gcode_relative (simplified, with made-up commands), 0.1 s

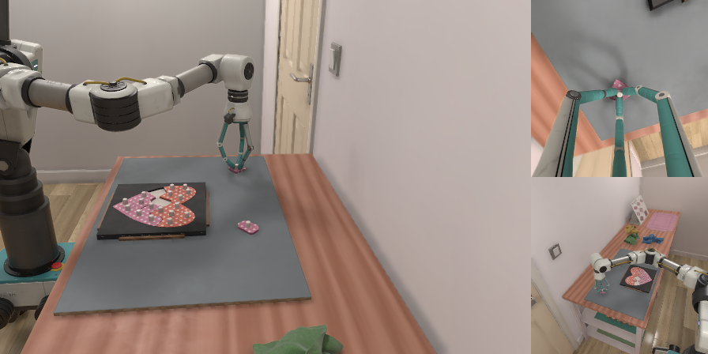R 719 -161 26, 0 0 -100, -61 79 0, 8, tips 0 -11 199, 10 6 199, -8 5 199. Base. Camera 626 -1348 535, 14 90 -42, 99 -14 4

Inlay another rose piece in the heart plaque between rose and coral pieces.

G91 G1 X-0.3 Y0.8 Z3.5 A0.0 B0.0 C0.0 S0.0
